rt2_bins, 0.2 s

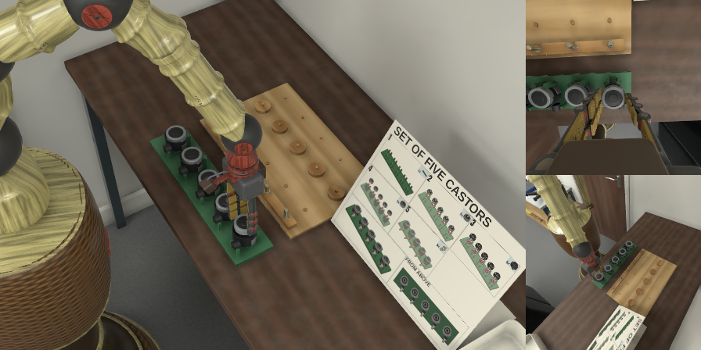R 508 -50 91, 0 0 -100, 30 -95 0, 48. Base. Camera 314 -1071 1491, 14 62 -77, 97 -23 -1

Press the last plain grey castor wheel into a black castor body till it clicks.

0 128 129 126 128 128 130 180 128 128 128
